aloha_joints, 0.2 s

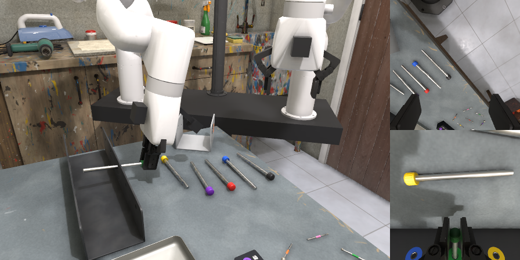R joints 0 43 40 92 -48 62 -69, 602 -54 59, 16 -20 -97, 79 61 0, 14. L joints 89 -23 -70 125 -24 65 -148, 479 236 197, 0 0 -100, 0 100 0, 89. Camera 1121 154 389, -88 -18 -43, -21 98 1
[1.562, -0.402, -1.221, 2.186, -0.417, 1.135, -2.588, 1.00, 0.007, 0.748, 0.706, 1.604, -0.839, 1.075, -1.198, 0.16]

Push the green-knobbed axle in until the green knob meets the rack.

[1.562, -0.402, -1.221, 2.187, -0.417, 1.135, -2.588, 1.00, -0.059, 0.758, 0.750, 1.585, -0.758, 1.071, -1.285, 0.00]
